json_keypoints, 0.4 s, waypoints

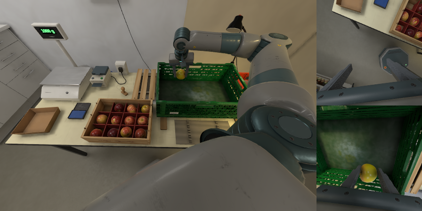R 551 -444 223, 14 -27 -95, 61 78 -13, 62. L 354 452 349, 0 0 -100, 0 -100 0, 128. Base. Head -29 55. Camera 117 -35 683, 51 -28 -82, -48 -88 0
{"right": {"points": [533.9, -411.3, 337.6, 526.0, -476.1, 228.9, 575.7, -412.2, 217.9]}, "left": {"points": [353.9, 451.8, 469.0, 353.6, 378.0, 348.8, 353.6, 526.0, 349.1]}, "base": [0.0, 0.0, 0.000], "head": [-0.503, 0.952]}

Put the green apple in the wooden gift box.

{"right": {"points": [570.9, -254.6, 374.4, 573.6, -314.4, 263.7, 600.6, -244.5, 252.6]}, "left": {"points": [353.8, 452.2, 468.8, 353.6, 378.4, 348.6, 353.5, 526.4, 348.9]}, "base": [0.0, -0.1, 0.000], "head": [-0.503, 0.950]}
